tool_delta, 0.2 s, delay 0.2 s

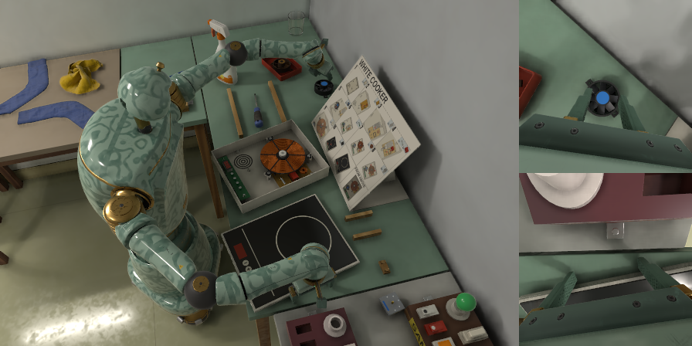R 107 1141 423, 4 100 -1, -92 3 -40, 110. L 235 1075 1352, 37 85 36, 69 1 -73, 48. Base. Camera 1159, -4 79 61, 100 5 0

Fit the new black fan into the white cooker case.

R500500500 L481498536500500500501 B500500500
